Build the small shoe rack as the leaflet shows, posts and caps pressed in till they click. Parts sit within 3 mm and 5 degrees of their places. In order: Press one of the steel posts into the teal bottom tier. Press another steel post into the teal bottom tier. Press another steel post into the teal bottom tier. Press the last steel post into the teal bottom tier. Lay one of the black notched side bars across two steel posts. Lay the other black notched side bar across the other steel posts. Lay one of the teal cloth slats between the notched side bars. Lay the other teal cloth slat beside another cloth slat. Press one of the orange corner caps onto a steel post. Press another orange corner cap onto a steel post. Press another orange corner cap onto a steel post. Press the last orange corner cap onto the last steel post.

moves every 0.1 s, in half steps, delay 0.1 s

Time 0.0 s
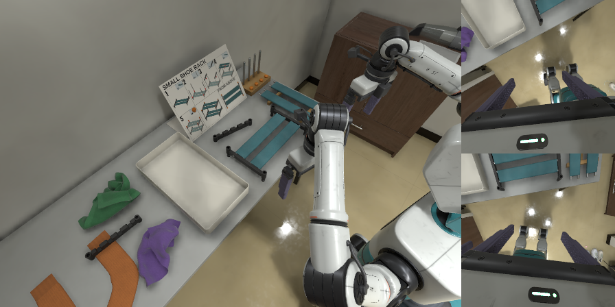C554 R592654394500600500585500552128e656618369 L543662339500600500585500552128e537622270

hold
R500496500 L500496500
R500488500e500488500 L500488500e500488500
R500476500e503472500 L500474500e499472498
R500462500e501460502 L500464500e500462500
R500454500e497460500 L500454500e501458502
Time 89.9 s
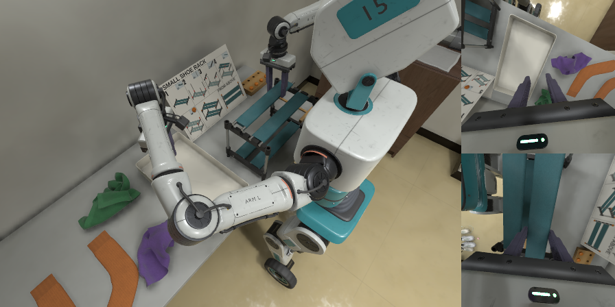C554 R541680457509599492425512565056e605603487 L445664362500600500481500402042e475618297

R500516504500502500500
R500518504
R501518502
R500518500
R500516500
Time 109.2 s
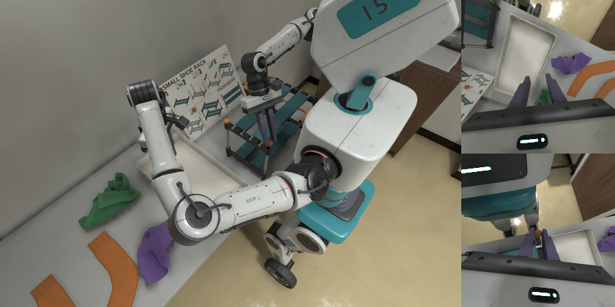C554 R527673387524587456412500452020e565614469 L445664362500600500481500402042e475617296

hold
R498514501
R498526501
R498528501
R500526500
R500526500
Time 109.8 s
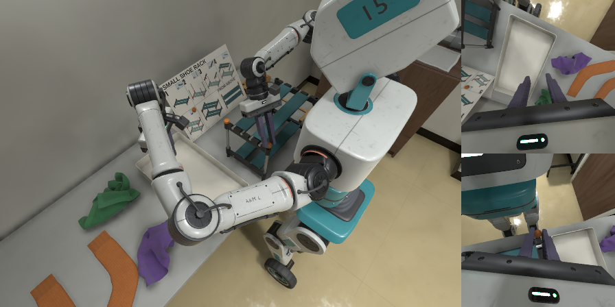C554 R527678387524587456412500452020e564616470 L445664362500600500481500402042e475617296

R500524500
R500524500
R501532502
R501532502
hold
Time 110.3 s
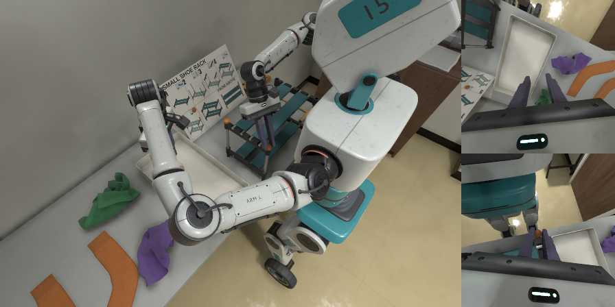C554 R527681387524586454412499453020e564618471 L446664362500600500480500402042e475617296

hold
hold
R501514502
R501500502504498500516
R501498502
hold
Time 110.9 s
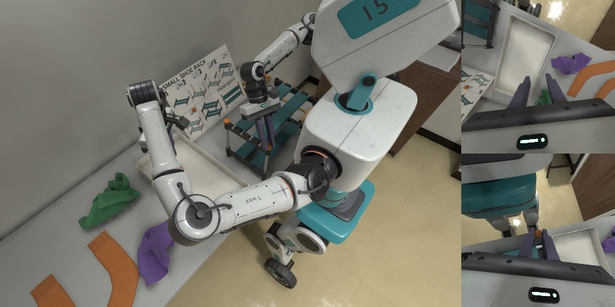C554 R527681387524586455412500452020e564618470 L445664362500600500481500402042e475618296

hold
hold
hold
R500494500
R500472500500502500500
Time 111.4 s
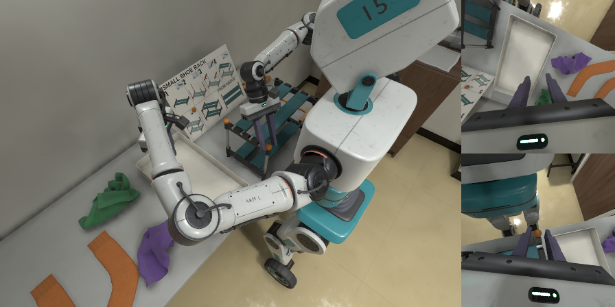C554 R527681387524586456412500452036e564618470 L445664362500600500481500402042e475617296

R499454507500504500500
R496458534502510499500
R495474562503520497500
R494492587503528497500
R493506600504532499500
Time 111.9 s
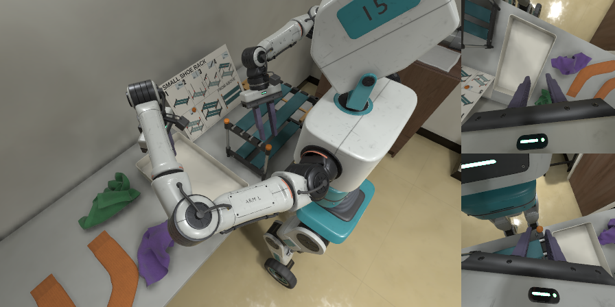C554 R526672395521587455408501460036e569614474 L445664362500600500481500402042e475617296

R491512605504534499500
R490512603504534499500
R490512603506534498500
R491512605505534496500e556498527
R493512604505534496500e553502524
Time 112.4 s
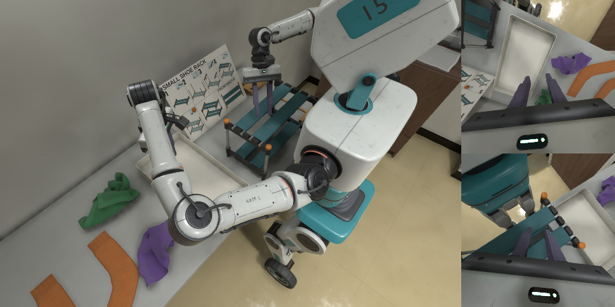C554 R524674423507588453400503491036e587615487 L445664362500600500481500402042e475618296

R493512604506534498500e549506521
R491514607506534498500
R493514606506536498500
R499520604506536498500
R503524604506534498500
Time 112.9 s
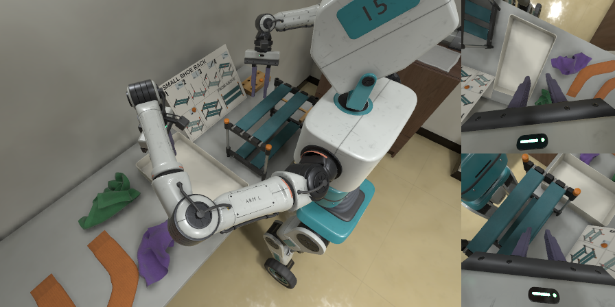C554 R522678453494590456403506525036e600617493 L445664362500600500481500402042e475618296

R505528604506534498500
R508532600506536498500
R514538598506536498500
R518540598506534498500
R520544598506534498500
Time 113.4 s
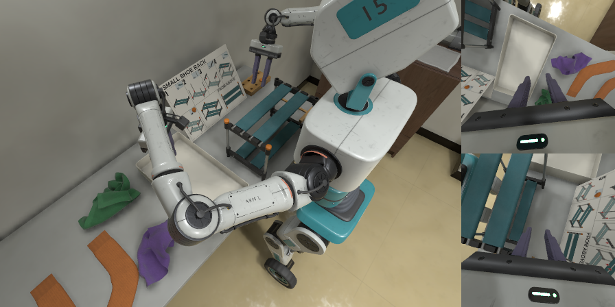C554 R524686481482592464418506557036e610621496 L445664362500600500481500402042e475618296

R521546595504534499500
R523546594504536499500e524516506
R524546596506534498500e519512503
R522544597506534498500e512512502
R524546596506536498500
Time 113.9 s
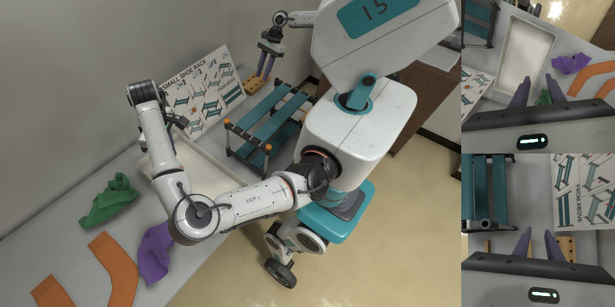C554 R530699508474593475441505581036e617627498 L445664362500600500480500402042e475617296

R523546594506534498500
R524546596506534498500
R523546594506534498500
R523542590506532498500
R519534574504526499500
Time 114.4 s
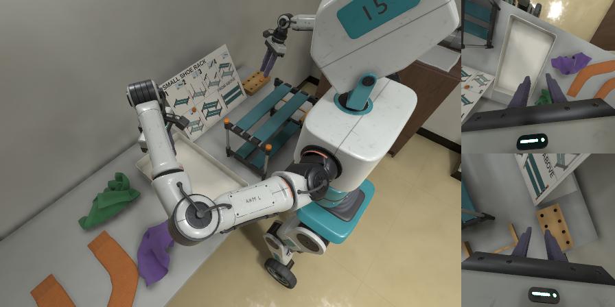C554 R537712535470595488471502596036e616633499 L445664362500600500481500402042e475618296

R512524551504520499500
R504512526
R501502508503504501500
hold
hold
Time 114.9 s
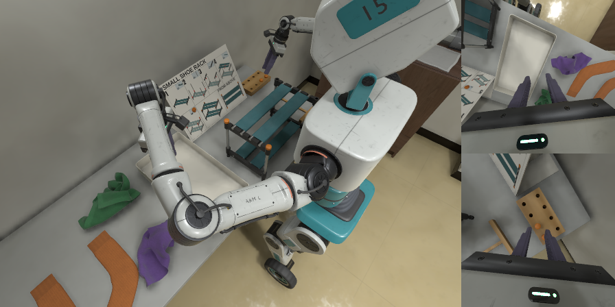C554 R540717547469595495486500599036e613637499 L445664362500600500481500402042e475618296

hold
R493520499
R486538497
R483548496
R484546498
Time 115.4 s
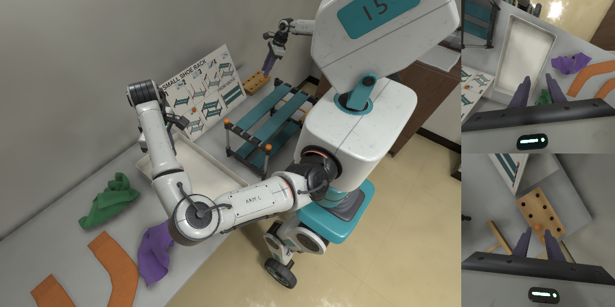C554 R538722547469595496486500599036e611639499 L445664362500600500481500402042e475618296

R487540499
R488532498502500499464
R493520499
hold
hold
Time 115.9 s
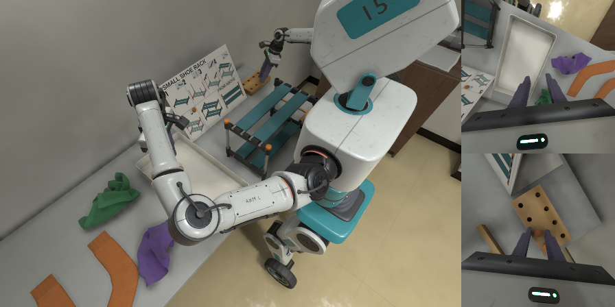C554 R535731546469595496486500599028e606644498 L445664362500600500481500402042e475618296

hold
hold
hold
R500474500
R500448496
R506432476499496498500
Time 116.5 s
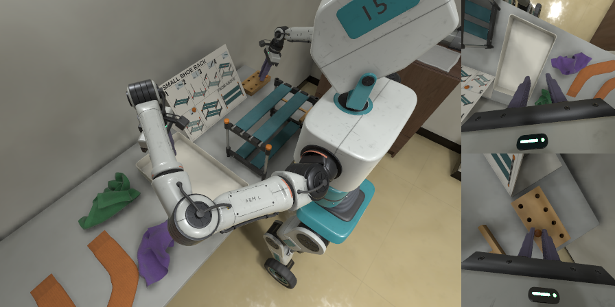C554 R535727546469595496486499599020e607643498 L445664362500600500481500402042e475618296

R507426454497492499500
R511426435498488501500
R514430421500486500500e559446496
R514430417499486498500e553452492
R511428416497486499500
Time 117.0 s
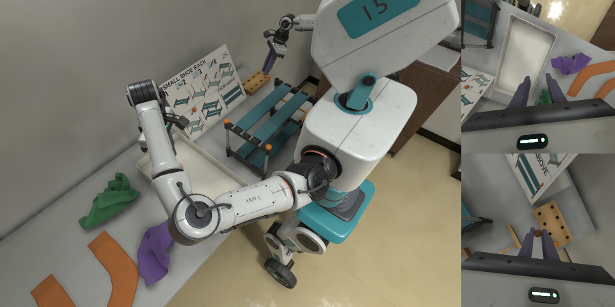C554 R537707530470595494477499597020e620629498 L445664362500600500481500402042e475617296

R512430418497486499500
R512430418497484499500
R512430418497484499500
R512430418497486499500
R514430417497486499500
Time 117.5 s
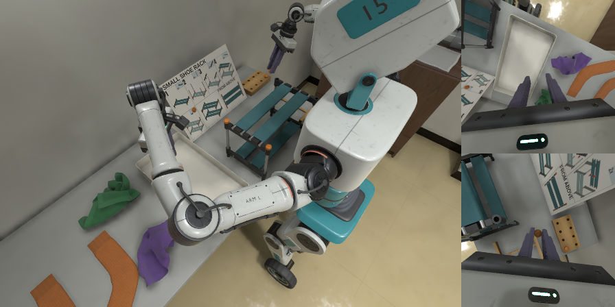C554 R541688507471595490464499593020e632621496 L445664362500600500481500402042e475617296

R512430418498486501500
R512436422498486501500
R509448432497488499500e504474490
R507478454499492498500
R503506475499494498500
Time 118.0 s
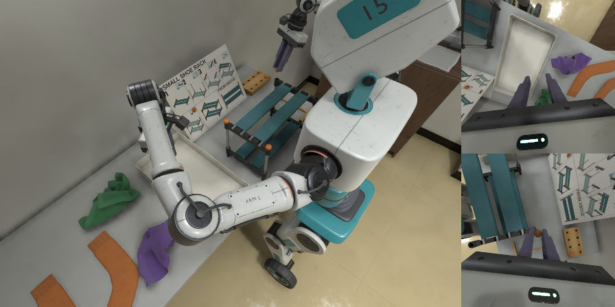C554 R544671487473595486453499588020e637615493 L445664362500600500481500402042e475617296

R501516491
R499510498
R500504500
hold
hold
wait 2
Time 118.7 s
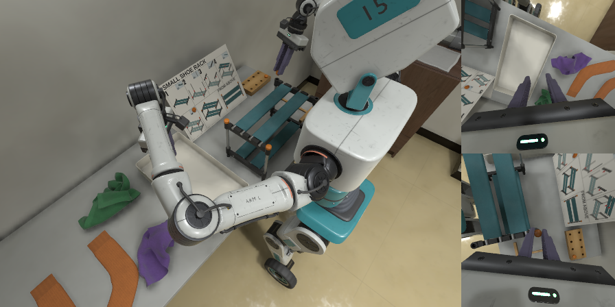C554 R544674485474595485452500588020e637615493 L445664362500600500481500402042e475617296

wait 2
R499514498499500503500
R497526499
R499528498
R499526498
R500524500
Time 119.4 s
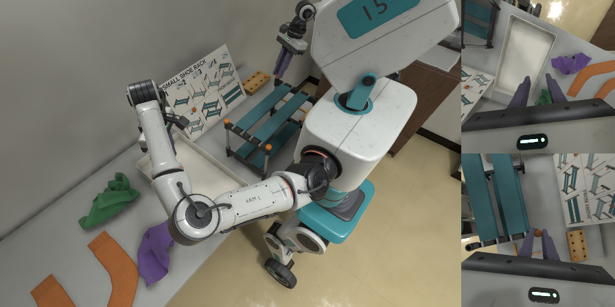C554 R544679484473595485452500588020e638617493 L445664362500600500481500402042e475617296

R500524500
R500524500
R500532500
R500532500
hold
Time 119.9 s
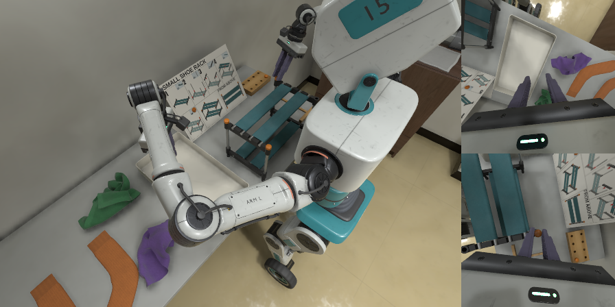C554 R544681484471594485452499588020e638619494 L446664362500600501480501402042e475617296

hold
R501516502
R501502502500500496516
R500498500
hold
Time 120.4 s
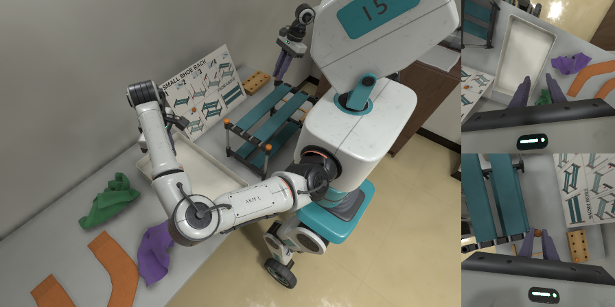C554 R544681485472595485452500588020e638619494 L445664362500600500481500402042e475618296

hold
hold
hold
R500496500
R501476502
R500456506498502501500
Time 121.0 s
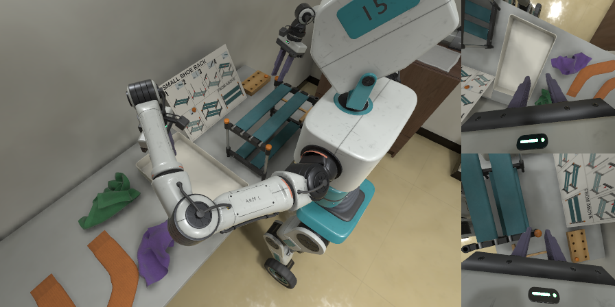C554 R544681484472595485452500588036e638618493 L445664362500600500481500402042e475617296

R501470523499506503500
R503498544499510503500
R505528567498514505500
R507550581499518507500e520526503
R507560586499520507500e516526502
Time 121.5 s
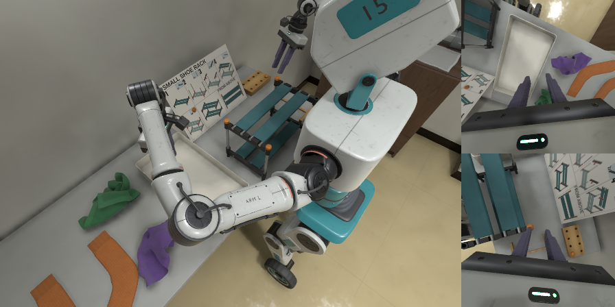C554 R545677494469594486458500591036e640620493 L445664362500600500481500402042e475617296

R505560588499520509500e514528503
R505560588499520509500
R508560589499520507500
R508560589500520506500
R505558588501520508500
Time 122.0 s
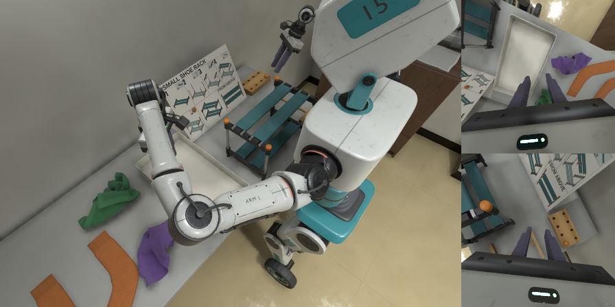C554 R547694518460591491476500597036e642627495 L445664362500600500481500402042e475617296

R505558588499520509500
R505558588499520507500
R505558588500520506500
R506556584501520508500
R504544568500516506500
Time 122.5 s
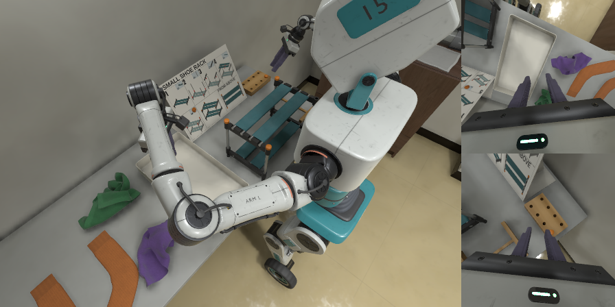C554 R549711543453588498495500600036e636634497 L445664362500600500481500402042e475617296

R502530549500512504500
R502516525
hold
hold
hold
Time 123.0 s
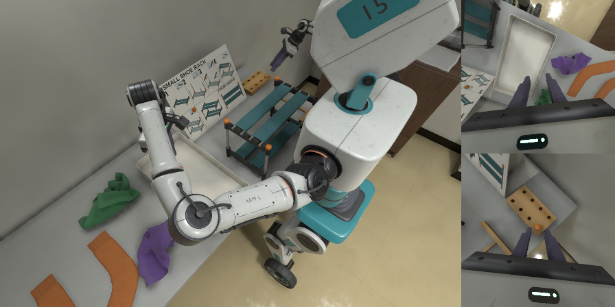C554 R549718554450586501504501600036e631639499 L445664362500600500481500402042e475617296

hold
R489516500
R479534502
R475544502
R475544502502500499500
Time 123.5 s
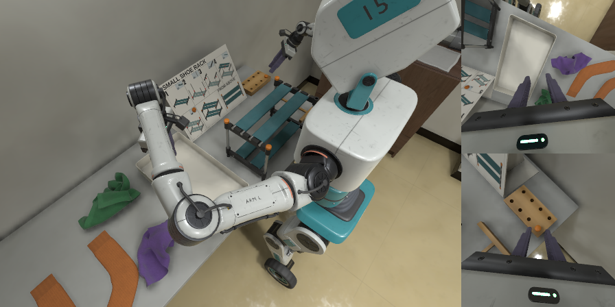C554 R547722554450586502504500600036e628641499 L445664362500600500481500402042e475617296

R477536503
R483528500500500500464
R489516500
R496508500
hold
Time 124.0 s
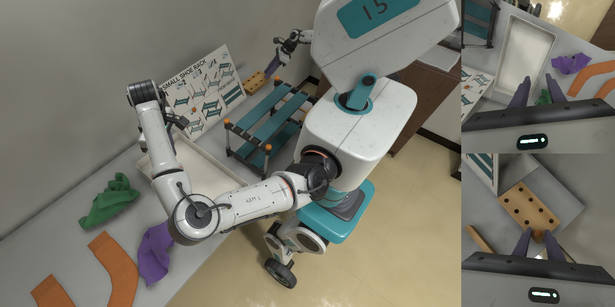C554 R542731555450587502504500600036e621646499 L445664362500600500481500402042e475617296

hold
hold
hold
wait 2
R500474500
R503448497500498500500
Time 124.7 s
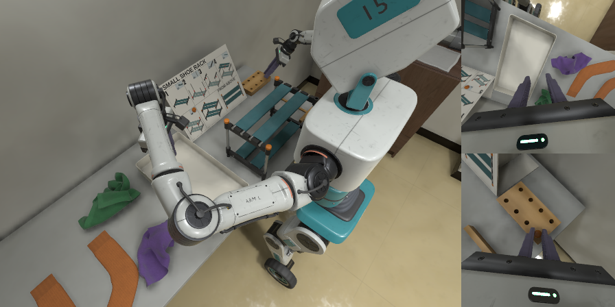C554 R542730555450587502504500600020e621646499 L445664362500600500481500402042e475617296

R508440477500488500500
R514446455500476500500e539466495
R519454441500470500500e540470497
R522462433498466501500
R524466430498464501500
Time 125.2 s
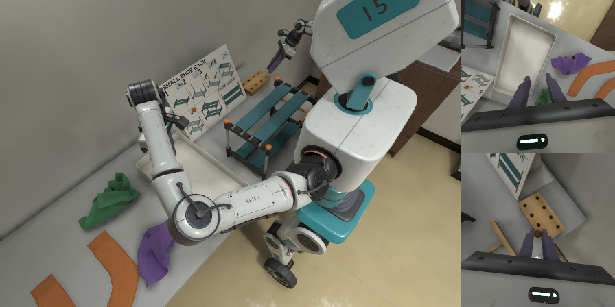C554 R545715544450586494485499599020e630638499 L445664362500600500481500402042e475618296

R524466430500464500500
R524466430499464498500
R524466432497464499500
R524466432497464499500
R526468431500464500500
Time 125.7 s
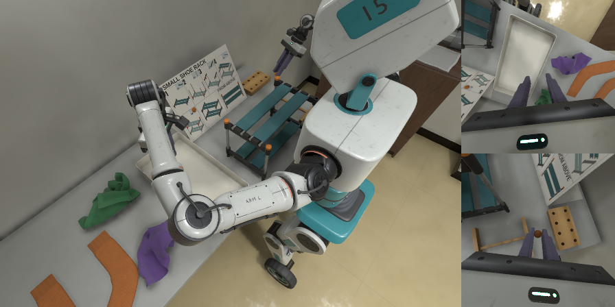C554 R552706525455587477453499588020e640635496 L445664362500600500481500402042e475618296

R526468431500464500500
R524466432497464499500
R525466434497464499500
R525466434498464501500
R527466433500464500500
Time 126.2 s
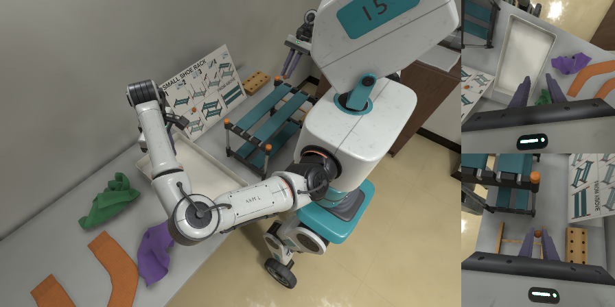C554 R559697506466587463426499567020e647634494 L445664362500600500481500402042e475618296

R527466433499464498500
R527466433497464499500e505486496
R527466433497464499500
R527466433500464500500
R528466435500464500500
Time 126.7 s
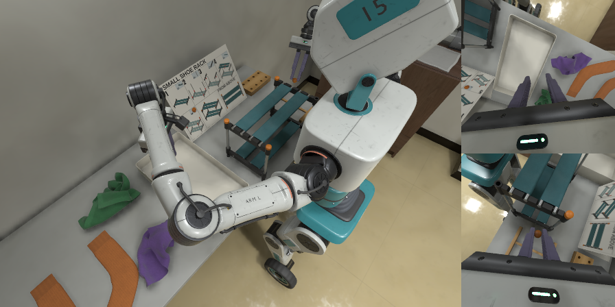C554 R567687488481587454407499538020e650632492 L445664362500600500481500402042e475618297

R528466435497464499500
R526466436497466499500
R527466438498466501500
R528466437500464500500
R528466435499464498500
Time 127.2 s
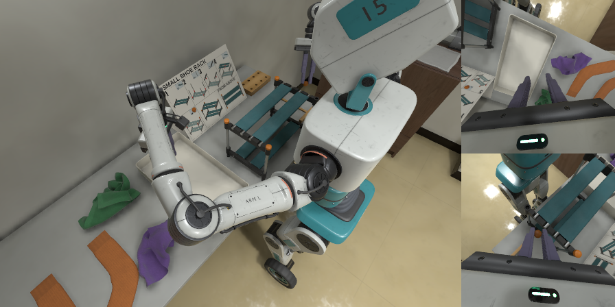C554 R575678470497587450400499505020e650630492 L445664362500600500481500402042e475618297

R527466438497464499500
R527470438497464499500
R526476442500468500500
R518496458500478500500e492486501
R510514477497486499500
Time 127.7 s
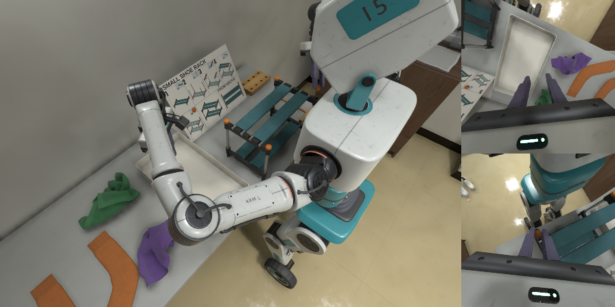C554 R582670453513587453404500472020e646626493 L445664362500600500481500402042e475618297

R504518490
R501512497
hold
hold
hold
hold
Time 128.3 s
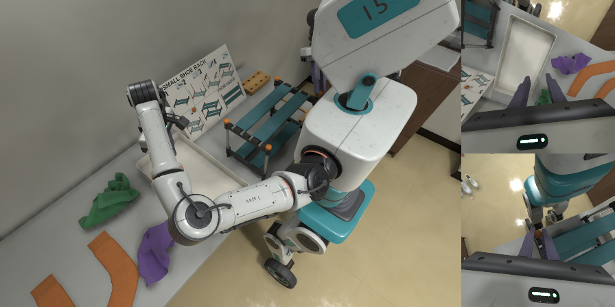C554 R583673451516586452405500468020e646626493 L445664362500600500481500402042e475617296

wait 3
R500514500
R500528500
R501530502501500502500
R501526502
R500524500
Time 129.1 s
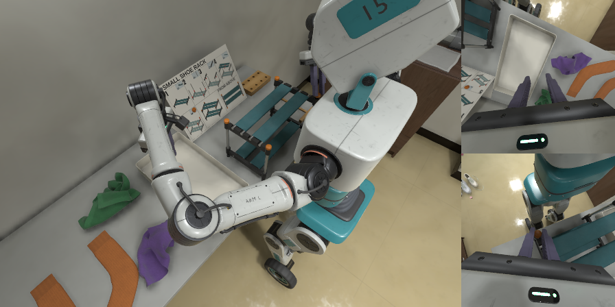C554 R583677451516586452405500468020e646627493 L445664362500600500481500402042e475617296

R500524500
R500524500
R500532500
R500532500502500499500
hold
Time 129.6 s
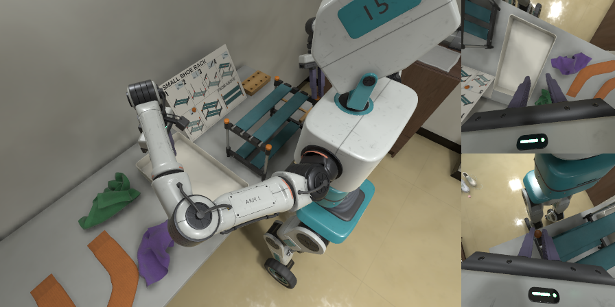C554 R583681451515586452405499468021e647629493 L445664362500600500481500402042e475617296

hold
hold
R500510500
R500500500503500501516
R500496500
hold
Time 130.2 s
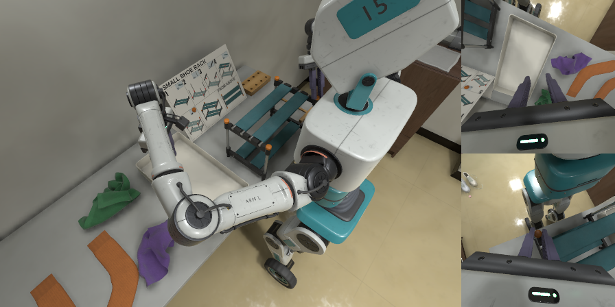C554 R583681451516586452405499468020e646629493 L445664362500600500481500402042e475618296

hold
hold
hold
R500496500
R500476500
R497452497
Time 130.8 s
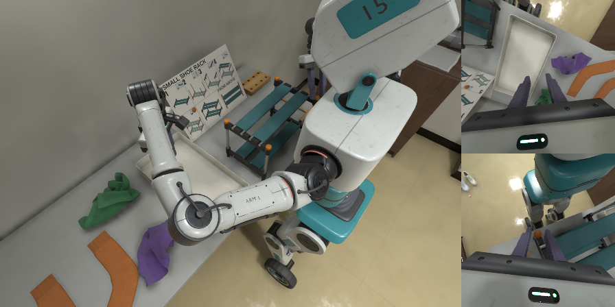C554 R583681451515587452405499468036e647629493 L445664362500600500481500402042e475617296

R486432486e480464499
R474422474500500500540
R465422462499500498540
R460430460499500498540
R465446467500500500540
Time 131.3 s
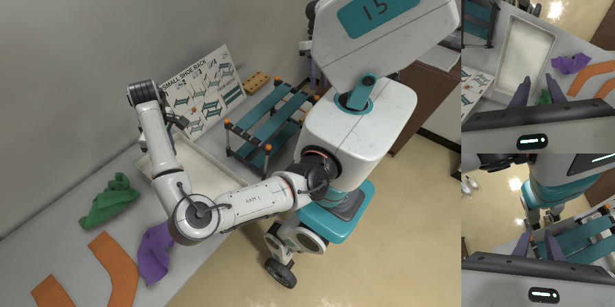C554 R578662446516587453405500468036e639619493 L445664362500600500481500402042e475617296

R478462477498500501520
R489482489
R497496497
hold
hold
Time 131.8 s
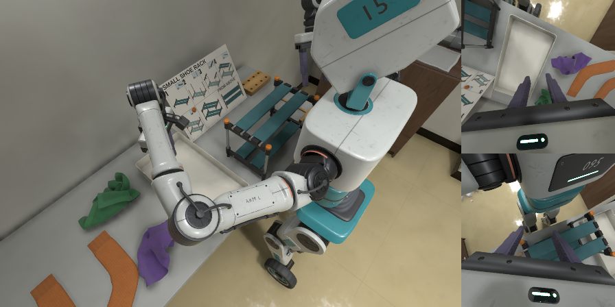C554 R572654440516587453405500468077e632613493 L445664362500600500480500402042e475617296

hold
hold
hold
hold
hold
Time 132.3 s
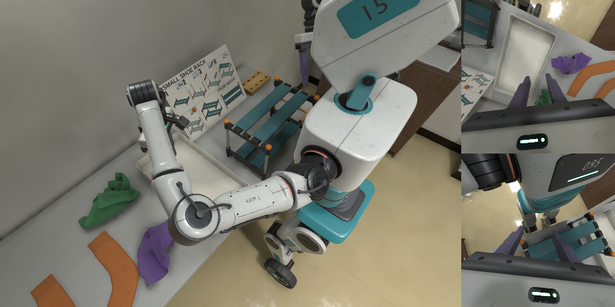C554 R572654440516586452405500468077e632613493 L445664362500600500481500402042e475617296

hold
hold
hold
hold
hold
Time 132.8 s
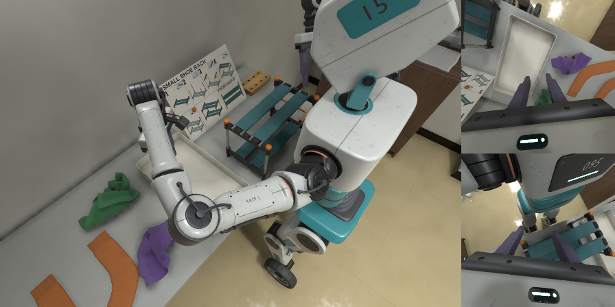C554 R572654440516586452405500468077e632613493 L445664362500600500481500402042e475617296

done
